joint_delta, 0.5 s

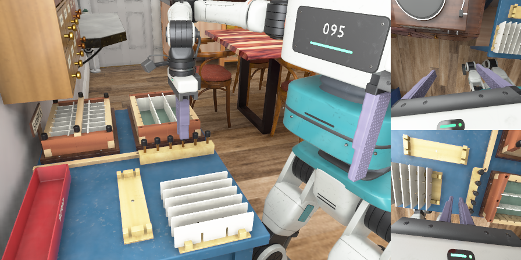R joints 93 65 -96 129 -92 87 77, 347 -256 866, 0 -1 -100, -22 -97 1, 18. L joints 110 69 -81 124 112 -108 59, 330 290 1029, 0 0 -100, 0 -100 0, 128. Torso joints 316. Base. Camera 676 406 1263, -43 -77 -47, -87 49 0

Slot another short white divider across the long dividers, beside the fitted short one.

R479285489421484471638500 L500500500500501500501500 B500500500
